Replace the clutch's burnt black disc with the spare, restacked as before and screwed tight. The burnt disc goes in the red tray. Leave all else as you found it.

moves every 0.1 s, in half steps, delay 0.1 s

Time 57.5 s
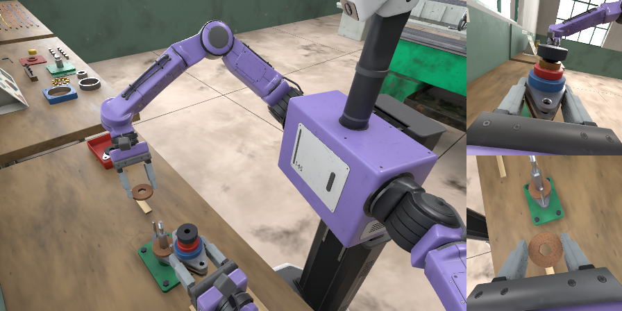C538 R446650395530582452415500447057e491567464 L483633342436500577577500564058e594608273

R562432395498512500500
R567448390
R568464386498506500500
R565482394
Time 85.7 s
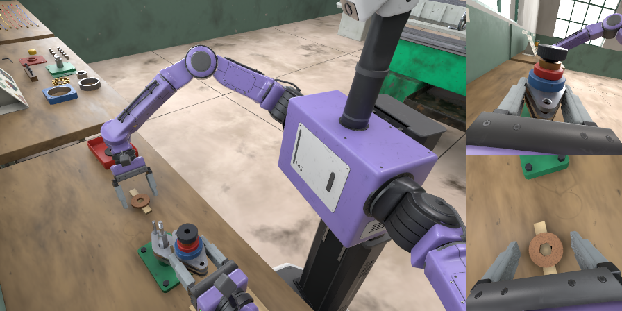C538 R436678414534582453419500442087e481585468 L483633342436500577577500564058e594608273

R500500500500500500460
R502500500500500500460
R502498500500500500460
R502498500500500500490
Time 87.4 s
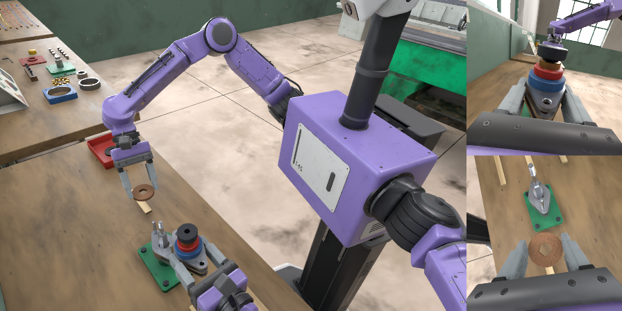C538 R448646392529582451414500450057e494564463 L483633342436500577577500564058e594608273

R565448390500506500500
R570464386500506500500
R564482396
R556494411
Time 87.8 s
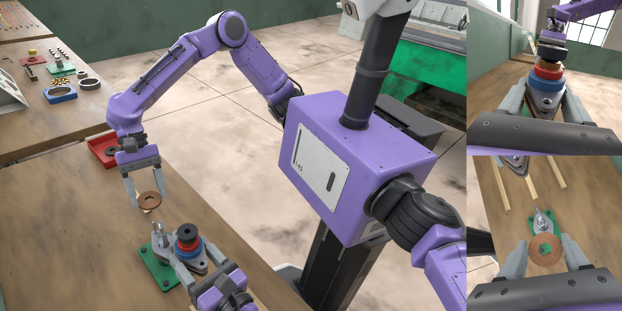C538 R459637373527582450412500453057e500558453 L483633342436500577577500564058e594608273

R538500441
hold
hold
hold
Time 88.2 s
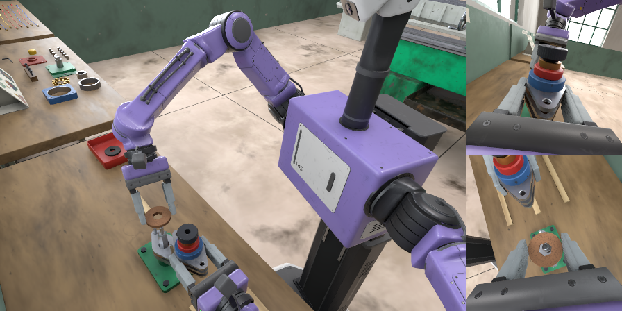C538 R465636363526582449411500454057e502557448 L483633342436500577577500564058e594608273

R502498500
hold
R502500500
R504518501
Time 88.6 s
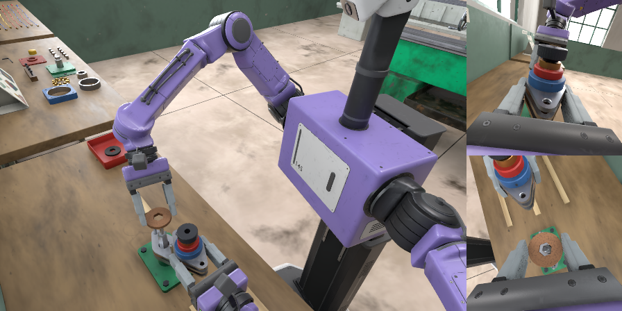C538 R465636363526582449411500454057e502557448 L483633342436500577577500564058e594608273

R504538501
R504556501e476522497
R504566503e472526496
R502560502e474524497
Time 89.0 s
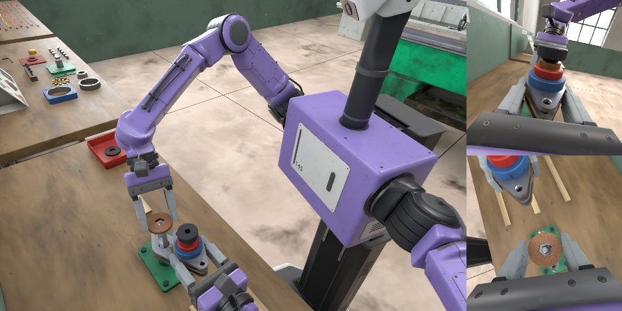C538 R465642363527582449411500454057e500559447 L483633342436500577577500564058e594608273

R502548502e481518493
R502536502e487514494
R504528503e491512495
R502518502e493508495
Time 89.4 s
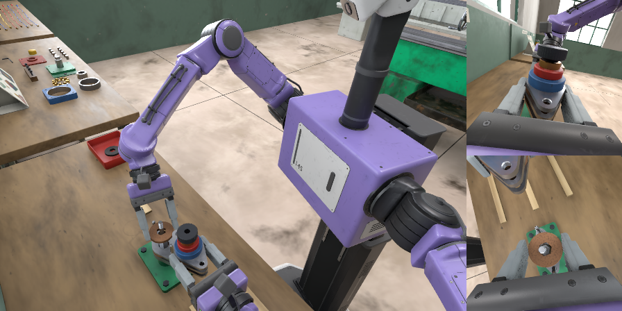C538 R465650363527582449411500454057e497562447 L483633342436500577577500564058e594608273

R502510500
hold
hold
hold
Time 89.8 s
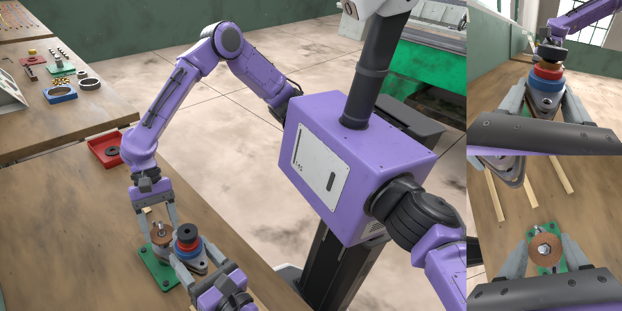C538 R465652363526582449411500454057e496563446 L483633342436500577577500564058e594608273

R502518500
R502536500
R502548500
R500546500500498500500
R502534500
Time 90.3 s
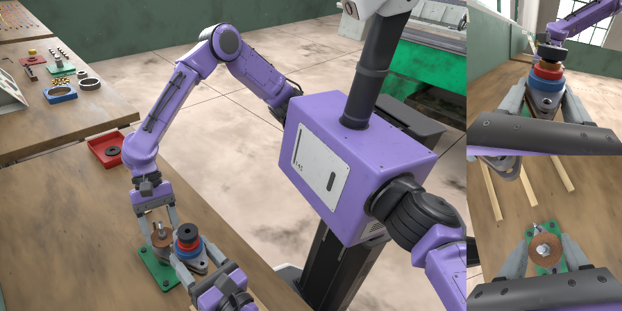C538 R465657363527582449411500454057e494566445 L483633342436500577577500564058e594608273

R502522500500498500524
hold
hold
hold
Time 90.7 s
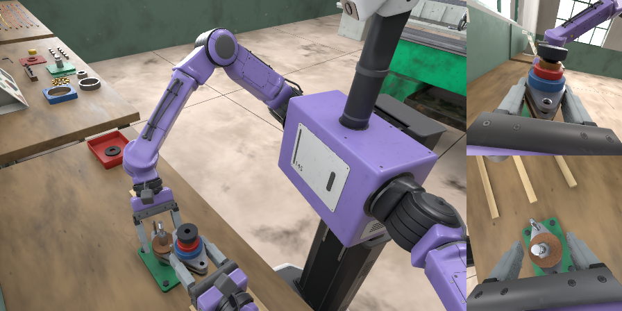C538 R465661363527582450412501453081e493567445 L483633342436500577577500564058e594608273

hold
hold
R495474509
R483448522502500502500
R464426546505500505500
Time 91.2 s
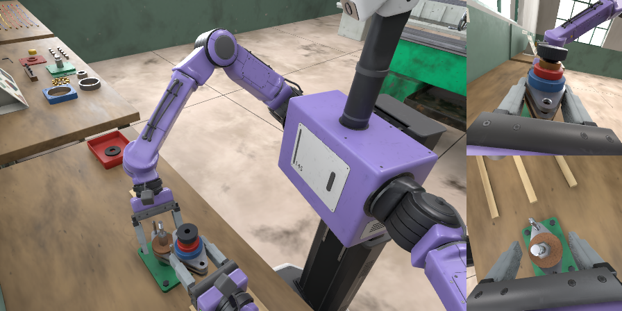C538 R465660363527582450412501453081e493567445 L483633342436500577577500564058e594608273

R446420570511496508497
R436426586519474513500
R433438594524448515496 L497496504
R440452589527418522500 L483496522
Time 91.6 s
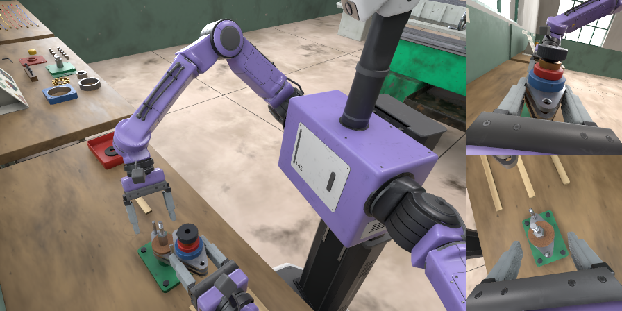C538 R457648373526586456414499448076e496562449 L483633342436500577577500564058e594608273

R449464580527396526497 L464496544
R457472567522380529500 L447496568
R462476559518374531496 L437496580
R463478552512370532500 L432496590
